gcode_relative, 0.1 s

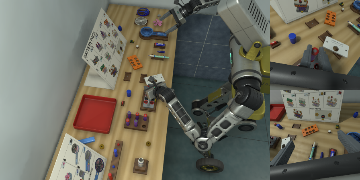R 458 -299 231, 76 30 -57, 37 -93 0, 110. L 502 80 111, 51 -60 -62, -76 -65 0, 17. Base. Camera 428 859 1224, 10 -55 -83, -99 -17 -1

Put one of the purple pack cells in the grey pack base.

T2 G91 G1 X0.1 Y-0.1 Z-2.1 A0.0 B0.0 C0.0 S8.7
